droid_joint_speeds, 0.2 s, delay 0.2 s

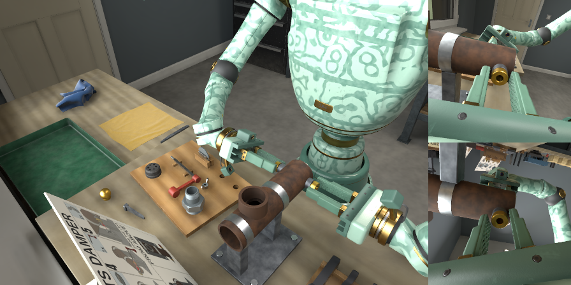R joints 42 17 -52 78 144 -61 79, 459 77 129, -9 100 1, -90 -8 -43, 29. L joints 20 38 -18 86 156 -88 114, 451 182 129, 8 -100 0, -100 -8 -1, 29. Torso joints 320. Base. Camera 885 397 609, -49 -62 -62, -75 66 -5

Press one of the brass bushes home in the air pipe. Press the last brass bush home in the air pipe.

[0.00, 0.01, 0.00, 0.01, 0.00, 0.00, 0.01, 0.74, -0.02, -0.01, 0.04, 0.00, 0.00, -0.03, 0.03, 0.74, -0.001, 0.000, 0.000, 0.00]
